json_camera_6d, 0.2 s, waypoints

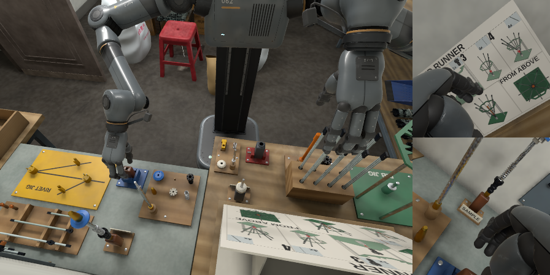R -267 99 753, -1 63 78, -19 76 -62, 39, tips 17 19 124, 26 75 125, 6 74 125, -13 41 63. L 238 -29 444, 1 58 82, 8 -81 58, 96, tips 17 13 122, 29 -106 123, 6 -107 125, -18 -107 121. Base. Camera 778, -1 -58 -82
{"right": {"position": [-0.267, 0.099, 0.753], "rotation": [0.982, 0.150, -0.116, -0.190, 0.761, -0.620], "gripper": 0.039, "thumb": [0.017, 0.019, 0.124], "index": [0.026, 0.075, 0.125], "middle": [0.006, 0.074, 0.125], "ring": [-0.013, 0.041, 0.063]}, "left": {"position": [0.238, -0.029, 0.444], "rotation": [-0.997, -0.057, 0.056, 0.079, -0.814, 0.575], "gripper": 0.096, "thumb": [0.017, 0.013, 0.122], "index": [0.029, -0.106, 0.123], "middle": [0.006, -0.107, 0.125], "ring": [-0.018, -0.107, 0.121]}, "base": [0.000, 0.000, 0.000]}

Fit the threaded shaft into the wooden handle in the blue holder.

{"right": {"position": [-0.248, 0.101, 0.703], "rotation": [0.949, 0.255, -0.187, -0.316, 0.741, -0.593], "gripper": 0.039, "thumb": [0.017, 0.018, 0.124], "index": [0.026, 0.075, 0.125], "middle": [0.006, 0.075, 0.125], "ring": [-0.013, 0.041, 0.066]}, "left": {"position": [0.238, -0.028, 0.443], "rotation": [-0.997, -0.057, 0.056, 0.079, -0.815, 0.575], "gripper": 0.096, "thumb": [0.017, 0.013, 0.122], "index": [0.029, -0.106, 0.123], "middle": [0.006, -0.107, 0.125], "ring": [-0.018, -0.107, 0.121]}, "base": [0.000, 0.000, 0.001]}
